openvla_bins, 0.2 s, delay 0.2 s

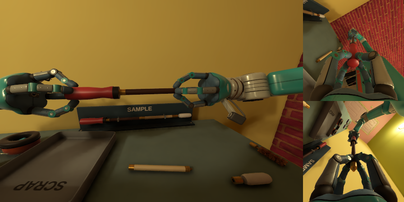R 66 -26 253, -99 5 -14, -3 -99 -13, 6, tips 0 -10 122, 10 0 122, 0 10 123, -10 0 122. L -173 -19 222, 99 -5 13, -6 -99 11, 21, tips 0 14 121, 15 0 121, 0 -20 122, -18 0 122. Base. Camera 1092, 0 -97 -24

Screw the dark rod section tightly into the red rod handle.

128 128 128 81 131 121 0 128 128 128 128 128 128 128 128 128 128 128 128 128 128 128 174 125 134 12 128 128 129 128 128 128 128 128 129 128 128 129 128 128 128
